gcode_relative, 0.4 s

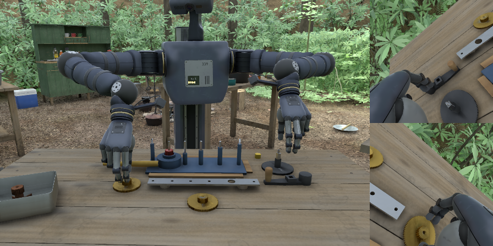R 625 -312 38, 0 0 -100, 98 -21 0, 39, tips 15 20 124, 23 74 125, 6 74 125, -10 40 66, -21 39 60. L 606 147 84, 0 0 -100, -98 21 0, 88, tips 15 4 125, 24 -98 126, 6 -98 126, -10 -40 66, -22 -39 60. Base. Camera 1305 -274 360, -95 17 -27, 18 98 -1

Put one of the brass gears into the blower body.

T1 G91 G1 X-1.5 Y0.5 Z-14.7 A0.0 B0.0 C0.0 S15.4
T1 M100 (thumb) -0.2 11.8 0.5
T1 M100 (index) 0.0 -11.1 0.0
T1 M100 (middle) 0.0 -12.1 0.0
T2 G91 G1 X0.0 Y0.0 Z0.0 A0.0 B0.0 C0.0 S87.2
